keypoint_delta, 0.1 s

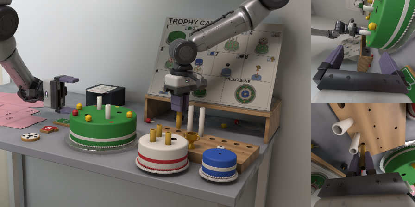R 88 353 1263, 0 100 0, -71 0 -70, 15. L -261 354 1350, 92 0 -39, 0 100 0, 94. Base. Camera 465, 1 26 96, 100 -4 0

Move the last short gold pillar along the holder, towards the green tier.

R499506501497500494504500501 L500500500 B500500500
